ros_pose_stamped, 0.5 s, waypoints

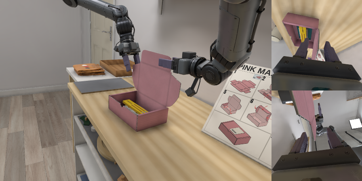R 375 -77 251, -13 99 -7, -99 -13 0, 60. L 348 157 171, 6 -49 -87, 99 12 0, 48. Base. Camera -92 -693 402, 45 83 -34, 89 -46 6
right_pose: {position: {x: 0.3755, y: -0.0773, z: 0.2506}, orientation: {x: -0.549, y: 0.485, z: 0.512, w: 0.449}}
right_gripper: {position: 0.0600}
left_pose: {position: {x: 0.3482, y: 0.1568, z: 0.1710}, orientation: {x: 0.640, y: 0.724, z: -0.170, w: 0.192}}
left_gripper: {position: 0.0482}
base: {forward: 0.0000, left: 0.0000, turn_left: 0.000}

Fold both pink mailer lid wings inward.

right_pose: {position: {x: 0.3759, y: -0.0776, z: 0.2504}, orientation: {x: -0.549, y: 0.485, z: 0.512, w: 0.449}}
right_gripper: {position: 0.0176}
left_pose: {position: {x: 0.3475, y: 0.1570, z: 0.1709}, orientation: {x: 0.638, y: 0.726, z: -0.169, w: 0.195}}
left_gripper: {position: 0.0082}
